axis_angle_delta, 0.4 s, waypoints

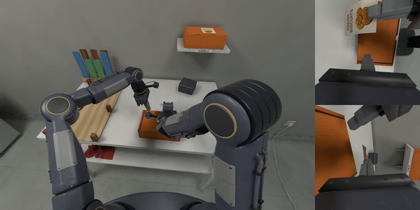R 553 -51 170, 90 -5 -42, 42 -8 90, 0. L 571 53 144, -3 -26 -96, -99 12 0, 0. Base. Head 0 45. Camera 55 1 688, 70 0 -71, 0 -100 0

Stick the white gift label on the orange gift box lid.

right position: -5.9 3.4 -1.6; rotation: -0.78 -0.01 -0.62 3.2
left position: 0.0 0.0 0.0
base: 0.0 0.0 0.0
head: 0.1 0.0
